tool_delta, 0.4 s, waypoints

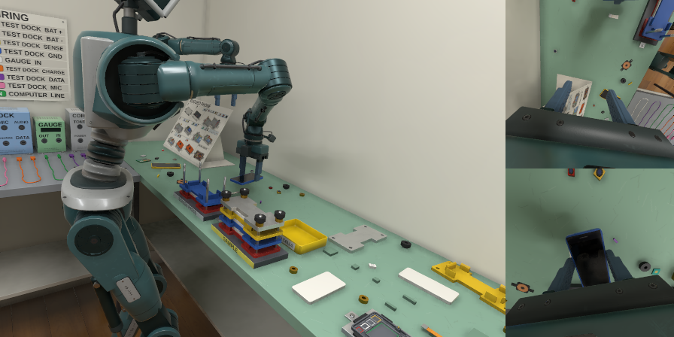R 28 363 1108, 1 100 1, 78 0 -63, 58. L -95 140 1322, 0 100 0, -80 0 -60, 65. Base. Camera 1269, 3 29 96, 99 -11 0

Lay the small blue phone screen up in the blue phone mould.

R415472452500500427490 L500500500
